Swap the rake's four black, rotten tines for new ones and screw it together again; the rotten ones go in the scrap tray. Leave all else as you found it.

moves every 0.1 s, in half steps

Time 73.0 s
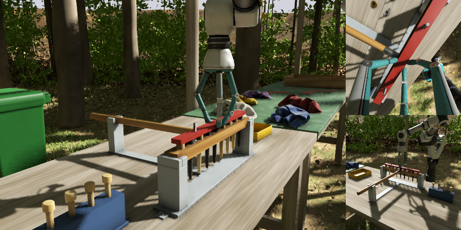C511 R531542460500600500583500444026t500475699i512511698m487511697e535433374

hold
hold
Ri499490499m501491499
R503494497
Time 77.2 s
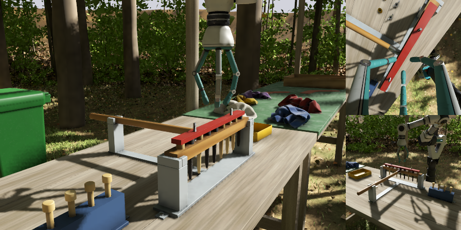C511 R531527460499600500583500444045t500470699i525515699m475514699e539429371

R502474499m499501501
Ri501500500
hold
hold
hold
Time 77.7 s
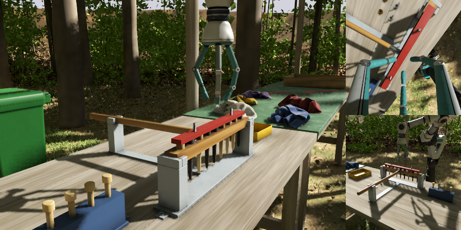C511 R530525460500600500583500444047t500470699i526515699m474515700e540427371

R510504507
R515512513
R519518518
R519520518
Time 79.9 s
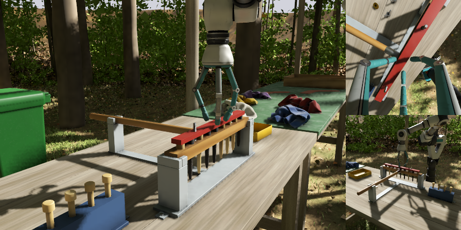C511 R531539460500600500583500444047t500470699i526515699m475515700e536433374

hold
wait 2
R502498499
R502498499
hold
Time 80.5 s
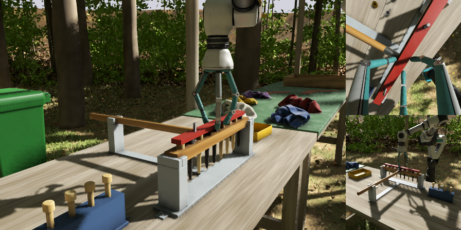C511 R531542460500600500583500444047t500470699i526515699m475515700e535433374

hold
Rt500504500i496498500m504497500
hold
Rt500504500i496498500m504497500
Rt500504500i496498500m500499500
Rt500499500i496497500
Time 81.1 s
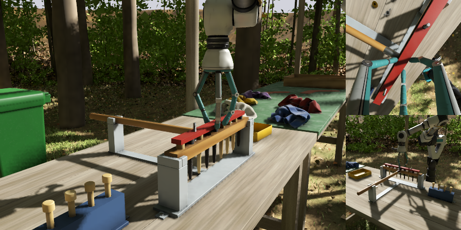C511 R531542460500600500583500444038t500474699i521513699m478513700e535433374

Rt500503499i496497499m506496498
Rt500508498i492494497m513492496
Rt500512497i487491495m516491495
Rm510492497
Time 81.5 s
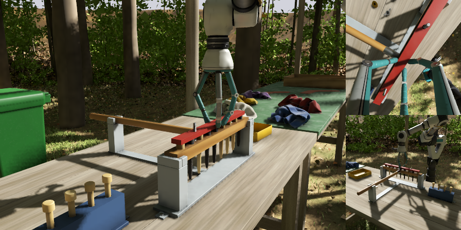C511 R531542460500600500583500444027t500475699i514512698m487512697e535433374

Rt500514497i491490497m505491498
Rt500514496i496490498m502490498
Rt500513497m502489498
Ri497489498
hold
Ri498489498m501489498
hold
Ri499488498m500488498
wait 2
R502496499
R502494499t500514496i500488498m499489499
R502488499
R502480499
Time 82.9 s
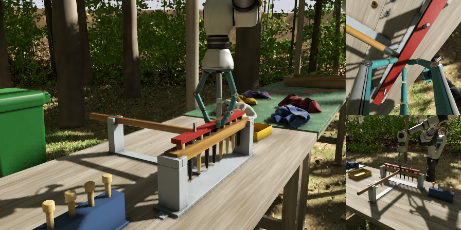C511 R531542460500600500583500444027t500475699i513511698m487511698e535433374

R502476499
R502474499
R502480499
hold
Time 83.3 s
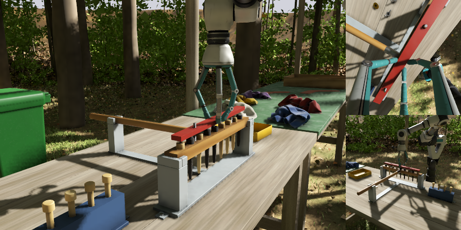C511 R531539460500600500583500444027t500475699i513511698m487511698e536432373

R502492499
hold
hold
R502482499
R502468499
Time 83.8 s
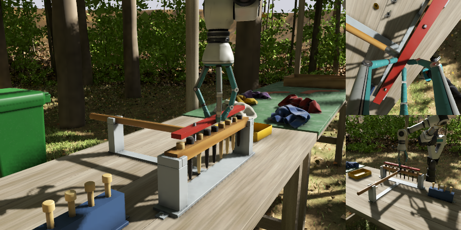C511 R531538460500600500583500444027t500475699i513511698m487510698e536432373

R502456499
R501454497
R502464499
hold
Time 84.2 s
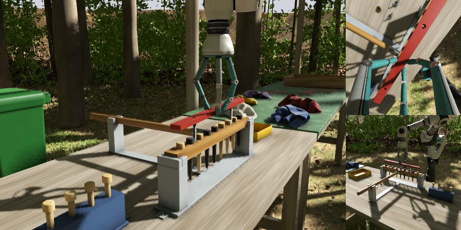C511 R531533460500600501583500444027t500474699i513510698m487510698e538430372

hold
hold
hold
R481486511
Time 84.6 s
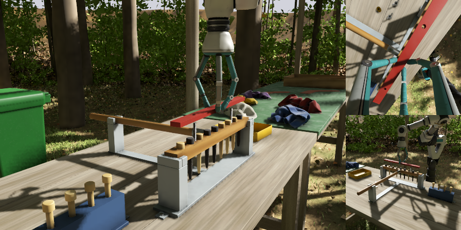C511 R531531460500600500583500444027t500474699i513510698m487510698e538430372

R457478521
R428480520
R406490509
R384508483
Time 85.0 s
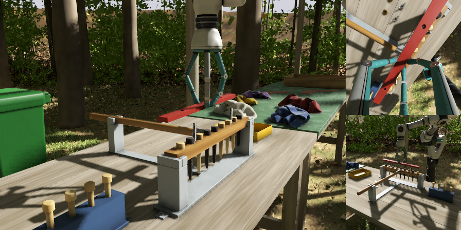C511 R522529463500600500583500444027t500474699i513510698m487510698e536432374

R367524460
R357536442e469554485
R351540434
R350540432
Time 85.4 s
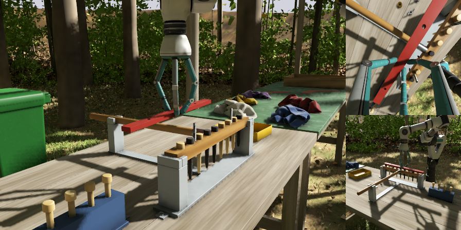C511 R500534457501600500583500444027t500474699i513510698m487510698e532440371

R349542433
R349542433
R351544434
R359550437
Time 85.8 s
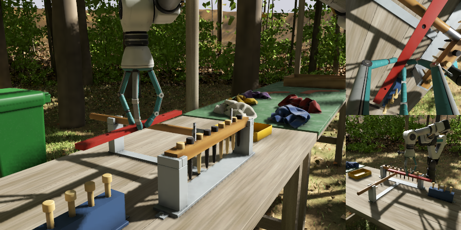C511 R476541447501600501583499444027t500474699i513510698m487510698e527450370

R375560443
R404584455
R434606470
R466630482
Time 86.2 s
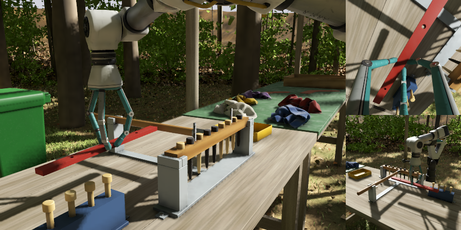C511 R458553439501600501583499444027t500474699i513510698m487509698e522461373

R485642491e477578523
R498630495e481570521
R502602499e486558519
R504570498
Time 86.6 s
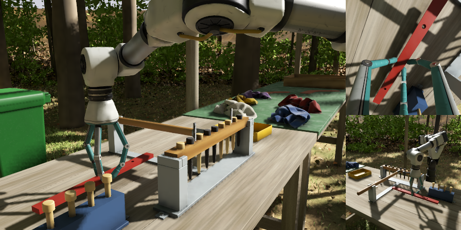C511 R456574438501600500583500444027t500474699i513510698m487509698e519472375

R504546498
hold
R504510498
hold
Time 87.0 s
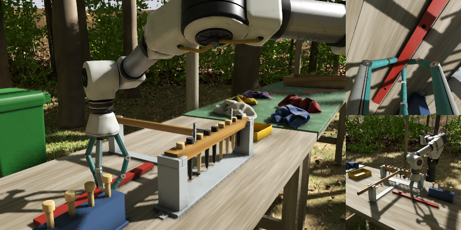C511 R456580438500600500583500444027t500474699i513510698m487509698e519475375

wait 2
Rt500512497i499494499m500494499
R502496499t500504499i500498500m500497500
Rt500499500i501500500m499500500
R500496500t500499500i502500500m498500500
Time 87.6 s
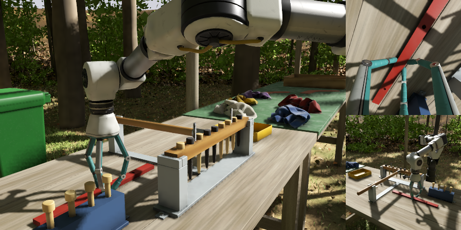C511 R456580438500600500583500444028t500473699i513511698m486510698e519475375

Rt500499500i502500500m498501500
R501494502t500498500i503501500m497501500
R501488502t500495500i507503500m493503500
R503478501i510504501m491504501
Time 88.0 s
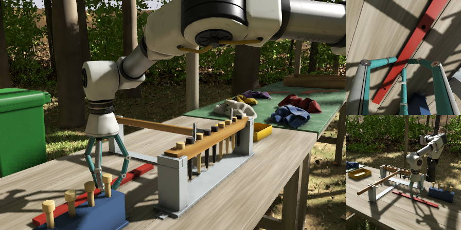C511 R456580439500600500583500444036t500469699i517512698m483512698e518476376

R508458499500498500500t500499500
R519440498500496500500t500502500i505501501m495502501
R545418502500482500500t500503500i502500501
R573404507500466500500
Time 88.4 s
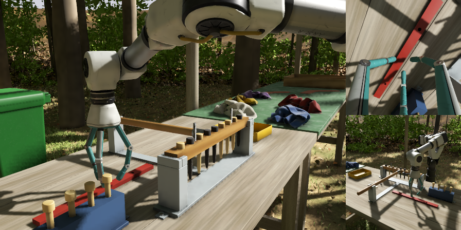C511 R458572439500600500584500447047t500469699i525515699m475515699e520470374

R600396513500454500500
R614396516500448500500
R621396517500446500500
R624398518499444498500
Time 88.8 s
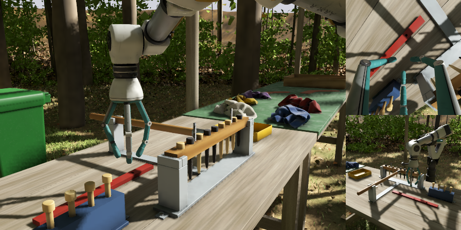C511 R471559441499600500594501466047t500470699i526515699m475515699e525456368

R626398519499444498500
R626400519499444498500e551402497
R626400519499444498500
R624404518499446498500
